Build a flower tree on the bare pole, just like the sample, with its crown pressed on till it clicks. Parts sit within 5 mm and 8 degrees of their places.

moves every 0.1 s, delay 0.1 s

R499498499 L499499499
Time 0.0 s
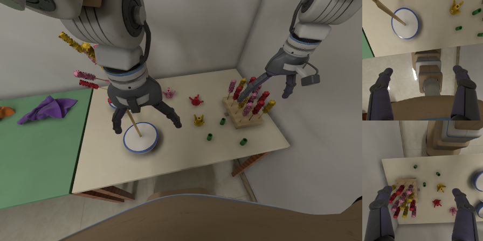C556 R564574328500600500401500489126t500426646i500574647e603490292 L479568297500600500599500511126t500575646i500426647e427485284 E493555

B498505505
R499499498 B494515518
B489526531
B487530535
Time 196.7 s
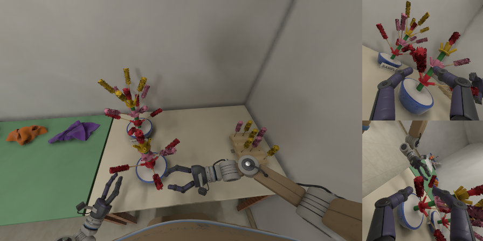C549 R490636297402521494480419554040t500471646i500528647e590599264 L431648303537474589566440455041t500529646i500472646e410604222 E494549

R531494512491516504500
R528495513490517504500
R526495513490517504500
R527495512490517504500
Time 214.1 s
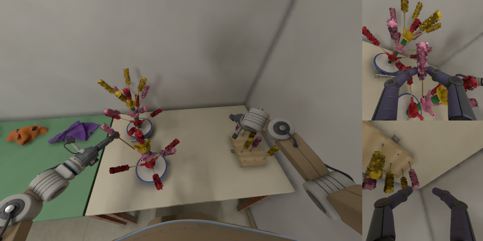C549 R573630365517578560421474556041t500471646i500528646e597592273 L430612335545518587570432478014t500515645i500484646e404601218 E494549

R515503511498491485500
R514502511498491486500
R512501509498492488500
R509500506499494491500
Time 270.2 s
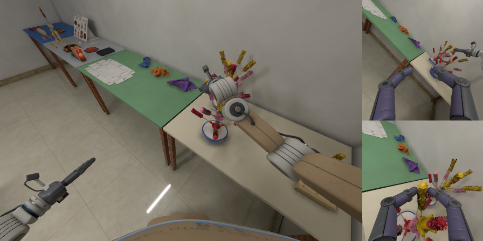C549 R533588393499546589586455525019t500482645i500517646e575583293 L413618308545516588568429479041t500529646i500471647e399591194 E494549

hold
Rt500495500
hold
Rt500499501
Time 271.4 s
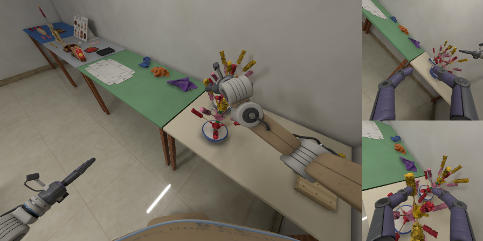C549 R542580383503545589589458519041t500471646i500528647e586582292 L414618308545516588568429478041t500529646i500471647e399591194 E494549

R552491490501510505500
R554490490501510505500
R553491489501510504500
R553492488501510504500
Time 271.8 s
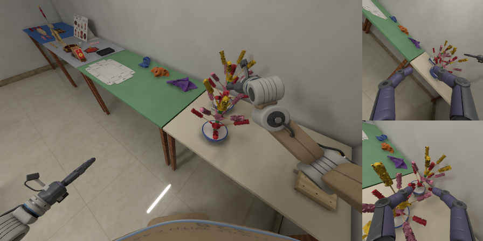C549 R564577378511545589593464506041t500471646i500528647e595585284 L413618308545516588568429479041t500529646i500471647e398591194 E494549

R552493488502510504500
R553497487502511504500
R552500485502512504500
R550503483503512504500
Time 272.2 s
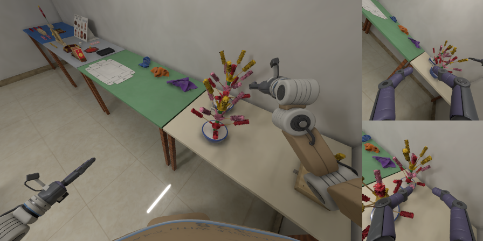C549 R586575373521544587595470492041t500471646i500528647e598590276 L413618308545516588568429479041t500529646i500471647e398591195 E494549

R550507481503513503500
R548513478504513502500e524501470
R546517477504514502500e528497468
R543521475504514502500e530492469
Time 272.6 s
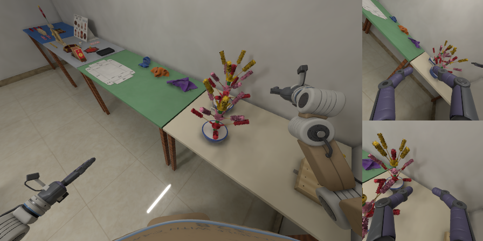C549 R607578365534542584594476474041t500471646i500528647e603593265 L413618308545516588568429479041t500529646i500471647e398591195 E494549

R540523474504514502500e528489472
R537526473505514501500e518493476
R536529472505515500500e507500477
R534531472504515500500e498505478
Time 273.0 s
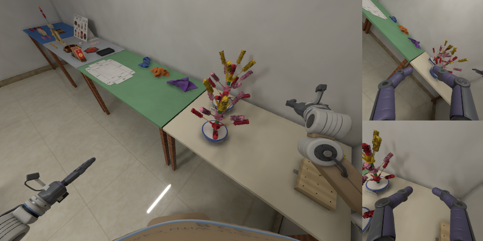C549 R624588354549537579587481455041t500471646i500528647e613590252 L413618308545516588568430479041t500529646i500471647e398591195 E494549

R532532472504515500500e494508478
R532533471505515500500
R532533471505515500500
R531533471505514501500
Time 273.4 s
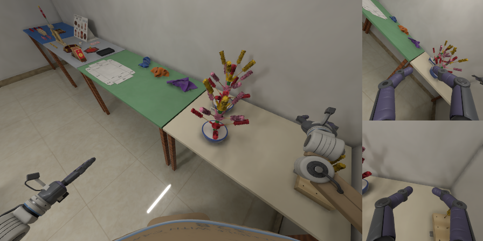C549 R638602342564532569576485437041t500471646i500528647e612592243 L413618308545516588568430479041t500529646i500471647e398591195 E494549

R530531472505514501500
R531532471505515500500e492505491
R531531471504514500500e492505495
R531531472504514501500e490506497
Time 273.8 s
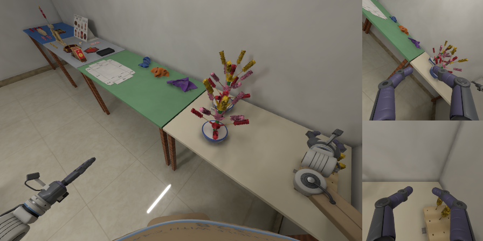C549 R652616330577528557561491421041t500471646i500528647e608595237 L413618308545516588568430479041t500529646i500471647e398591195 E494549

R530531472505514501500e489507500
R528528474504513500500
R525526476504512500500
R521521481503510501500
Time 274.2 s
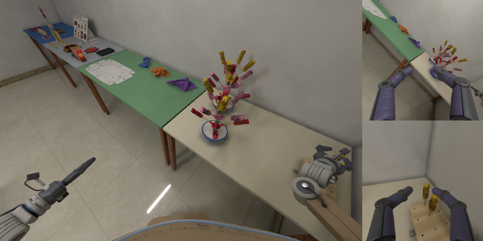C549 R665629318587525542545497411041t500471646i500528647e604597236 L413618308545516588568430479041t500529646i500471647e398591195 E494549

R515515486502507501500
R508506492
hold
R499499499
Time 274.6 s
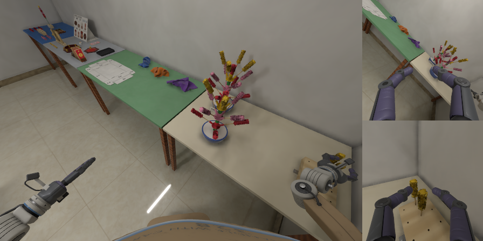C549 R672636312591524534535500406041t500471646i500528647e601599238 L413618308545516588568430479041t500529646i500471647e398591195 E494549

hold
hold
hold
R499499500
hold
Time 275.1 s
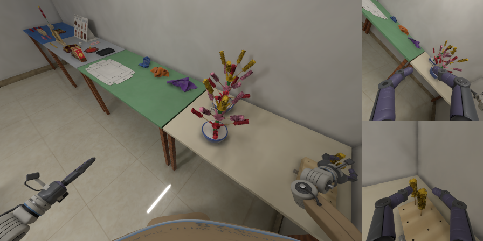C549 R671636312591525534535500406041t500471646i500528647e601599238 L413618308545516588568430479041t500529646i500471647e398591195 E494549

hold
R503505501t500502500i500498500
R507512502t500504499i500494499
R510516503500501500500t500501500i500499500
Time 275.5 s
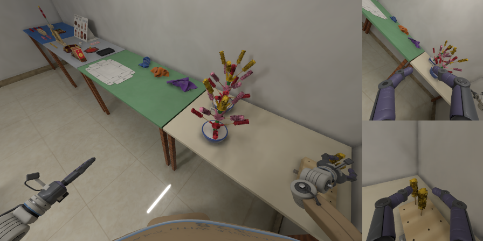C549 R672637312591525534535500406040t500471646i500528647e601599239 L413618308545516588568430479041t500529646i500471647e398591195 E494549

R510517504t500505500i500494500
R509515503i500495500
R507511502t500505500
R504506500t500505500i500494500
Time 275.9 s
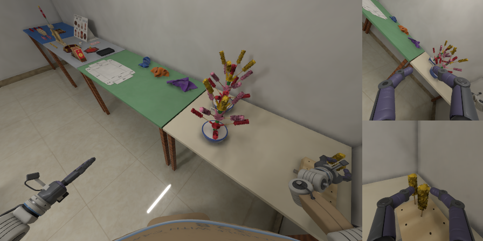C549 R676644314591524533534500406030t500476646i500523647e599600245 L413618308545516588568430479041t500529646i500471647e398591195 E494549

Rt500505500i500495500
Rt500505500i500495500
Rt500502499i500496498
Rt500505498i500491497
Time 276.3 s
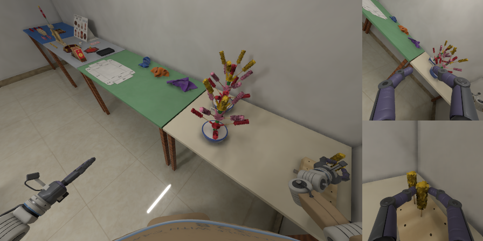C549 R677646314591525533534500406022t500480647i500519647e599600247 L413618308545516588568430479041t500529646i500471647e398591195 E494549

R500497499t500508496i500487494
R501488500501500499500
R500479501t500509497i500487496
R494473504500500500500i500489496e510495489
